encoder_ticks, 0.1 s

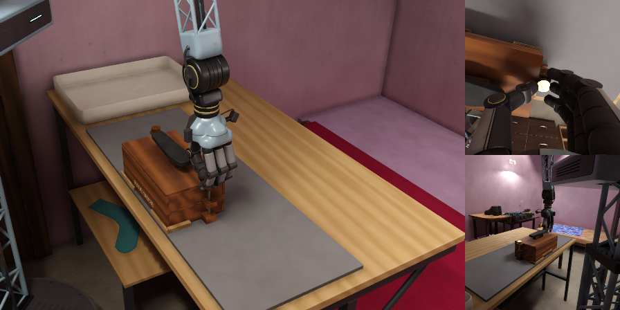R joints -21 59 -13 113 55 13 -3, 611 95 149, 1 -1 -100, 80 -60 1, 20, tips 0 -20 174, 30 16 176, 0 24 179, -30 15 176. Torso joints 790. Camera 889 -1025 891, -16 85 -51, 98 20 2
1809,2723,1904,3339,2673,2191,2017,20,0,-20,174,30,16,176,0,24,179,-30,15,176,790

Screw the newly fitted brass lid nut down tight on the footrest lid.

1748,2740,1837,3332,2770,2238,2236,6,0,-14,172,30,17,177,0,14,176,-30,15,176,790
